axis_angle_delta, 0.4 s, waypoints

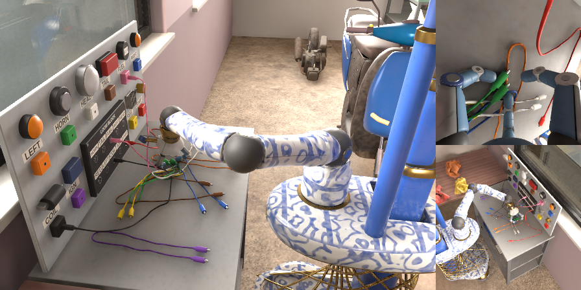R 581 -122 13, 21 -44 -88, -40 -85 33, 46, tips 0 -31 133, 27 15 133, -27 16 132. Base. Camera 264 972 742, 11 -85 -51, -99 -13 1

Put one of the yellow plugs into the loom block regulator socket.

position: 0.0 0.1 -0.7; rotation: -0.06 -0.68 0.73 0.1; gripper: 3.5; thumb: 0.0 0.5 0.0; index: -0.6 -0.3 0.0; middle: 0.4 -0.3 0.0
base: 0.0 0.0 0.0
